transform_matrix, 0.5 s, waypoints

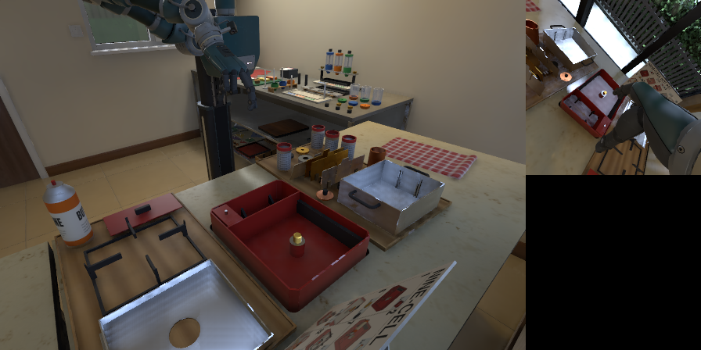R 441 -281 1082, 0 -3 -100, 99 13 0, 96, tips 15 -12 123, 24 105 124, 6 106 125, -10 40 66, -22 39 60. Base. Camera 1025 -724 1277, -64 58 -50, 68 73 -2
matrix: -0.125 0.992 0.001 0.441 0.992 0.125 -0.025 -0.281 -0.025 -0.003 -1.000 1.082; gripper: 0.096; thumb: 0.015 -0.012 0.123; index: 0.024 0.105 0.124; middle: 0.006 0.106 0.125; ring: -0.010 0.040 0.066; little: -0.022 0.039 0.060
base: 0.000 0.000 0.000

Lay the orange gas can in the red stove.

matrix: -0.404 0.821 0.404 0.425 0.831 0.514 -0.214 -0.408 -0.383 0.249 -0.890 1.060; middle: 0.005 0.106 0.125; ring: -0.010 0.040 0.067; little: -0.021 0.039 0.060
